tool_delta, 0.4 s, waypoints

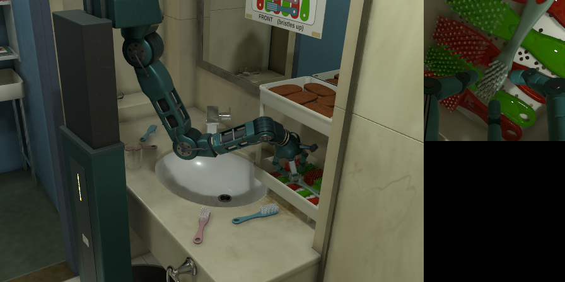R 304 770 1355, 29 95 14, -81 32 -49, 47, tips 0 -33 152, 27 16 152, -27 16 152. Base. Camera 855, 1 43 90, 100 -3 0

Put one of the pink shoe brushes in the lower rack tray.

R497497482500502500502t500500500i501501500m499500500
